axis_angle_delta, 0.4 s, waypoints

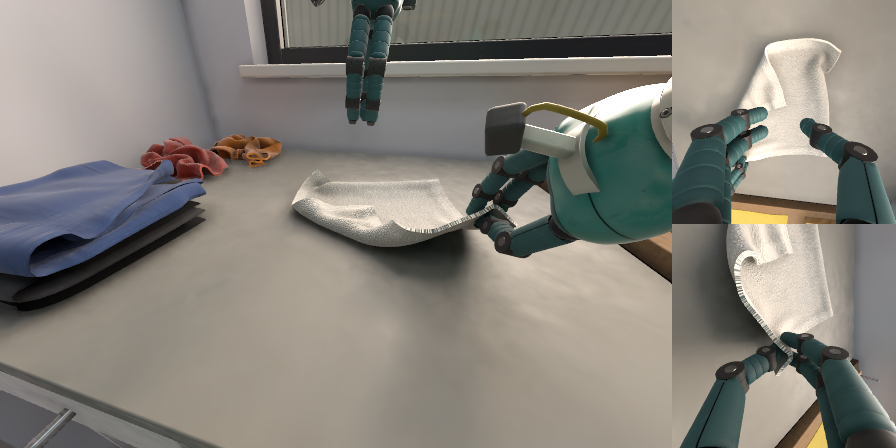R 434 -85 859, 70 19 -69, 71 -7 70, 0, tips 0 -6 146, 12 4 147, -12 4 148. L 523 68 952, -5 5 -100, 100 6 -5, 35, tips 0 27 145, 12 -26 147, -12 -25 146. Base. Head 14 32. Camera 188 22 977, 83 21 -52, 25 -97 0

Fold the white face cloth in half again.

right position: 0.0 0.0 0.0; thumb: 0.0 3.2 -2.2; index: 0.0 -2.5 -1.5; middle: 0.0 -2.8 -1.7
left position: 1.5 -1.7 -0.7; rotation: 0.12 0.73 -0.67 16.9; gripper: 3.5; thumb: 0.0 0.0 0.0; index: 0.0 -0.1 0.0; middle: 0.0 0.0 0.0
head: 0.1 -0.1
